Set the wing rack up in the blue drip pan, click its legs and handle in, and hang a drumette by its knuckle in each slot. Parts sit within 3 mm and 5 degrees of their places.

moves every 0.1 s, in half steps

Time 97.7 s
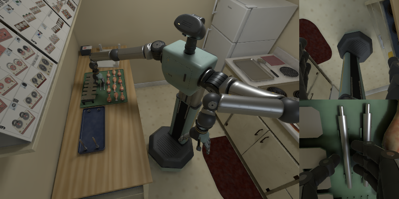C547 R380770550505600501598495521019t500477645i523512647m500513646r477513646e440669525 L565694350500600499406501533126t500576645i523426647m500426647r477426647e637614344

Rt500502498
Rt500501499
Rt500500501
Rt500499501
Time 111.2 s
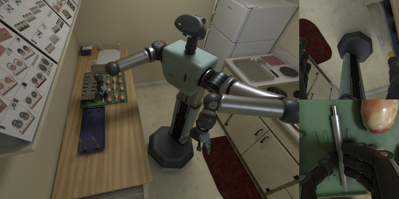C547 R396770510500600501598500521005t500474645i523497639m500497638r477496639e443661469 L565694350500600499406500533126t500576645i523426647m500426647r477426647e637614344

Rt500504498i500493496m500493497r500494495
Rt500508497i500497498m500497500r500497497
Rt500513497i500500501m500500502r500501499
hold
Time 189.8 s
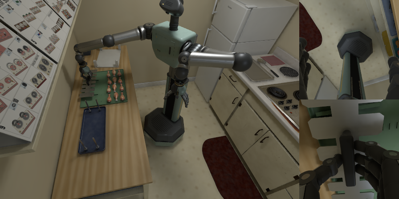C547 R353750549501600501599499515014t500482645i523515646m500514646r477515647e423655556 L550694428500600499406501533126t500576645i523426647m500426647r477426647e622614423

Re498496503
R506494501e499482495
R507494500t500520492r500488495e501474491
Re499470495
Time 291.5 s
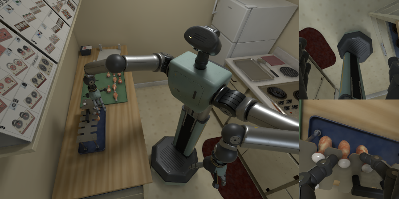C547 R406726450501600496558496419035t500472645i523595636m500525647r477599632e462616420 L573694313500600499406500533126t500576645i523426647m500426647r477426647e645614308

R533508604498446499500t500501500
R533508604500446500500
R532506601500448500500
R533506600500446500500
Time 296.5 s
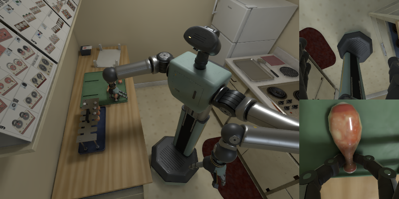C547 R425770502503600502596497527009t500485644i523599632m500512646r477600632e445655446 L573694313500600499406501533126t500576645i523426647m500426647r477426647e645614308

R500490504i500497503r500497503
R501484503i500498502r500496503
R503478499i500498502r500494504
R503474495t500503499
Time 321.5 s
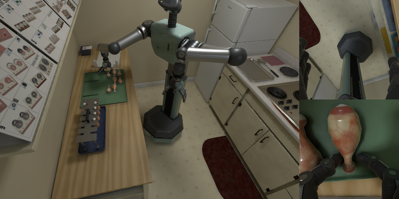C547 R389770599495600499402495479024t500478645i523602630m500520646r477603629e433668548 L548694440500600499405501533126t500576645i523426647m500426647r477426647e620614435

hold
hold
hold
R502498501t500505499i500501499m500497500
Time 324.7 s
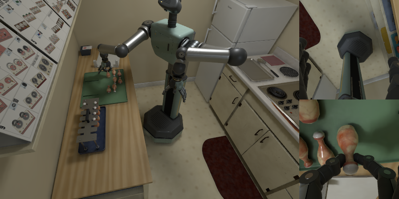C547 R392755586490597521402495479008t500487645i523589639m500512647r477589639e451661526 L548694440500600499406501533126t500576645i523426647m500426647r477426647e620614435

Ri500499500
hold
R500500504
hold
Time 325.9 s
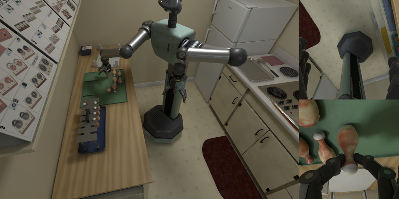C547 R393755582485591539403494478008t500487645i523589639m500512647r477589639e461658519 L548694440500600499405500533126t500576645i523426647m500426647r477426647e620614435

R503500495e495454497
hold
hold
hold
Rt500503499m500496498
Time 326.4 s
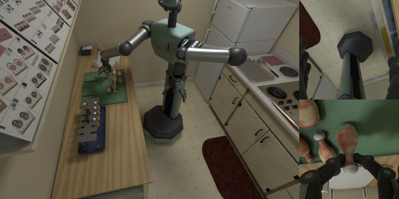C547 R394755582484590542403493477008t500487645i523589639m500512647r477589639e460652519 L548694440500600499406501533126t500576645i523426647m500426647r477426647e620614435

Rt500501500m500498500
R501500503t500499500m500501500
hold
Rt500499500m500501500
Rt500498500m500501500
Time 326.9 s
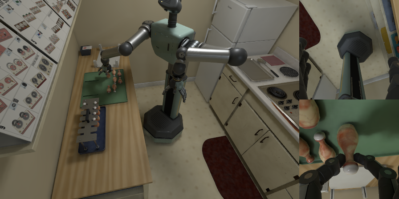C547 R394755582484590542403493477010t500486645i523589639m500514647r477589639e460652519 L548694440500600499405500533126t500576645i523426647m500426647r477426647e620614435

Rt500496500m500503500
R501500503t500493500i500504497m500506500r500504497
Rt500490500i500508495m500509500r500509494
R501500503t500488500i500511493m500511500r500510492
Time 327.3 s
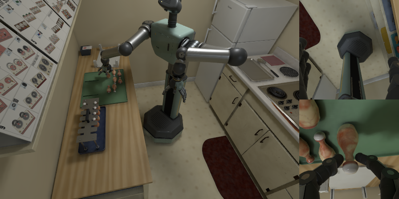C547 R394755582484590542403493477021t500480645i523592637m500519647r477593637e460652519 L548694440500600499405500533126t500576645i523426647m500426647r477426647e620614435

Rt500488500i500509494m500512500r500508493
Rt500490500i500505496r500505495
Ri500503498r500504497
hold
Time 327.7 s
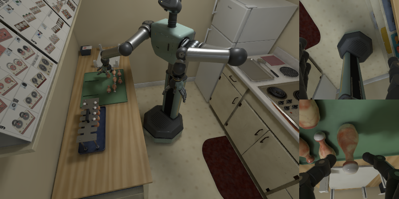C547 R394755582484590542403493477044t500469645i523601631m500530647r477601630e460652519 L548694440500600499405500533126t500576645i523426647m500426647r477426647e620614435

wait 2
Ri500501499
hold
R501500503500502500500
R501500503496512502500
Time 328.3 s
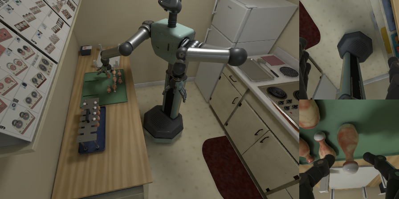C547 R394755582484590542403493478046t500467645i523602629m500531647r477602629e460652519 L548694440500600499405500533126t500576645i523426647m500426647r477426647e620614435

R499498502491528504500
R498496503484552507500
R498494503478574510500e438454540
R496492502474584513500
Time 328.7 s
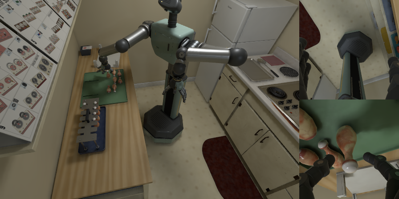C547 R394754582494593535402488515046t500467645i523603629m500531647r477602629e452646524 L548694440500600499405500533126t500576645i523426647m500426647r477426647e620614435

R498490503473590515500e435440557
R499490502473590515500e439440562
R501488503472590512500e445440563
R501486503472588512500e452446564
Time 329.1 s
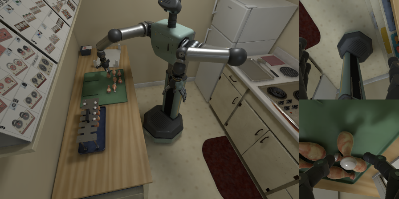C547 R393752582501599516435489576046t500467645i523603629m500531647r477602629e439633537 L548694440500600499405500533126t500576645i523426647m500426647r477426647e620614435

R502488504475582511500e463456557
R501488503481562510500e476466542
R502492501490538506500e487480527
R500496500495518504500
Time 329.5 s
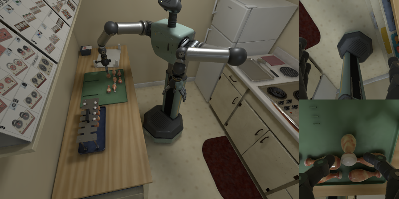C547 R393750583499600501477499597046t500467645i523603629m500531647r477602629e433625546 L548694440500600499405501533126t500576645i523426647m500426647r477426647e620614435

hold
hold
hold
R500498504t500502500m500498500
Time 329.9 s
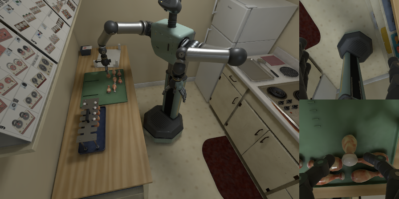C547 R393750582498600500480499598046t500467645i523603629m500531647r477602629e433625547 L548694440500600499405501533126t500576645i523426647m500426647r477426647e620614435

R499498506499500497500t500506500m500494500
R500498504t500509500m500491500
Rt500511500m500489500
Rt500503499m500498499
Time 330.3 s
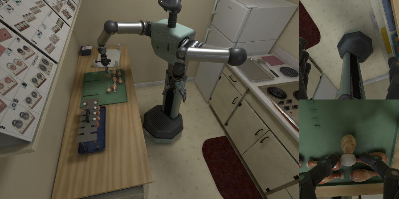C547 R393750583499600500480500598031t500474645i523603629m500523647r477602629e433625547 L548694440500600499405501533126t500576645i523426647m500426647r477426647e620614435

Rt500505499i500498502m500492498r500499501
Rt500502500i500501500m500498500r500500499
Rt500505500m500496500
Rm500498501r500501499
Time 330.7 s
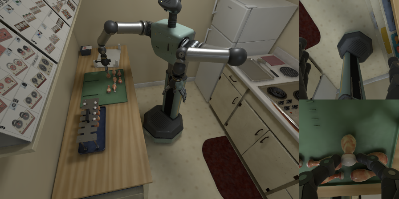C547 R393750583499600500480500598023t500478645i523603629m500519646r477600631e433625547 L548694440500600499405501533126t500576645i523426647m500426647r477426647e620614435

Rt500502499i500499500m500497499
Rt500504498i500498501m500492497r500501499
Rt500507497i500495504m500487495r500497502
Ri500494505r500494505
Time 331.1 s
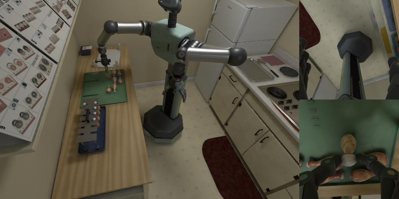C547 R393750583499600500480500598019t500480644i523597634m500517646r477598633e433625547 L548694440500600499405501533126t500576645i523426647m500426647r477426647e620614435

Rt500508498i500495504r500494505
R501496503i500496503r500496503
R501482503r500496503
R502464501i500497502
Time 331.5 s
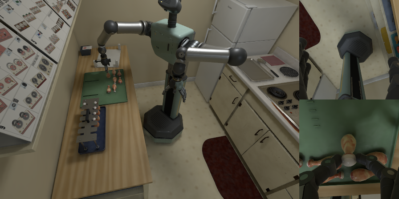C547 R393749583499600500480500598019t500480644i523591639m500517646r477591638e433624547 L548694440500600499405501533126t500576645i523426647m500426647r477426647e620614435

R502446501500506500500
R503438499500514500500
R501456498500524500500
R501482498500532500500i500498501r500499500
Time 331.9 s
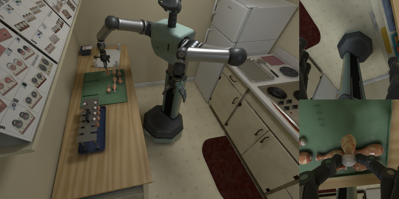C547 R393738583499600500490500599019t500480645i523589640m500517646r477590640e437616547 L548694440500600499405501533126t500576645i523426647m500426647r477426647e620614435

R501496498500536500500e498488511
R501496498501538498500
R501494498501538498500i500497502r500496502
R501496498500536500500i500497502r500494503
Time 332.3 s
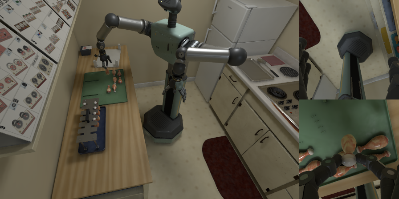C547 R393737582499600500518500598019t500480645i523587641m500517646r477588640e437613549 L548694440500600499405501533126t500576645i523426647m500426647r477426647e620614435

R501496498500536500500
R502494497502536501500i500499500r500494503e505504491
R501494498502536501500
R502494497500536500500r500495502
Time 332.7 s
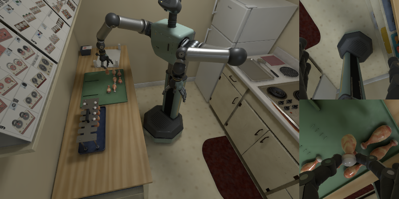C547 R393736581499600501544500590019t500480645i523584643m500517646r477581644e438612548 L548694440500600499405501533126t500576645i523426647m500426647r477426647e620614435

R501494498500538500500i500497501r500497501
R500496500500538500500e501506494
R502496501501536498500i500496502e503512486
R501494498501536498500i500496502
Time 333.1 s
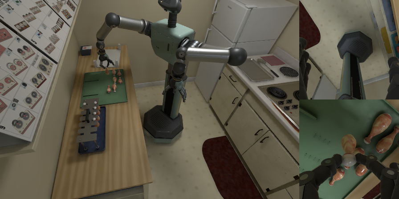C547 R393735580500600501567500574019t500480645i523581644m500517646r477577645e438612547 L548694440500600499405501533126t500576645i523426647m500426647r477426647e620614435

R500494496500536500500
R502494497500536500500
R503496499500536500500e502500497
R500496500500536500500e502512488
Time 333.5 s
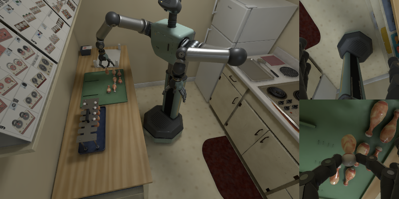C547 R393734579500600501585500553019t500480645i523578645m500517646r477577645e438611548 L548694440500600499405501533126t500576645i523426647m500426647r477426647e620614435

R501496498502538501500
R502494497502536501500
R502494497500536500500
R501494498500536500500e499500502
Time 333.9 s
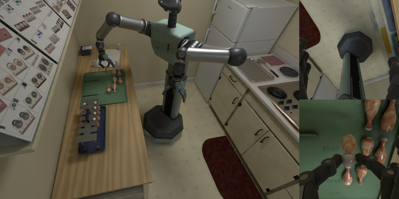C547 R393734578500600501596500527019t500480645i523578645m500517646r477577645e439610547 L548694440500600499405501533126t500576645i523426647m500426647r477426647e620614435

R500494500500536500500e502506492
R500496500500536500500
R501496498500536500500
R502494497500536500500
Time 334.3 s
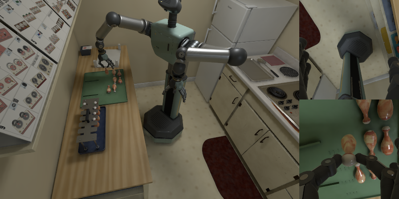C547 R393733578500600500600500500019t500480645i523578645m500517646r477577645e439610547 L548694440500600499405501533126t500576645i523426647m500426647r477426647e620614435

R503494499500538500500
R503494499500538500500e502502497
R501496498500536500500e504510489
R499496497501536498500
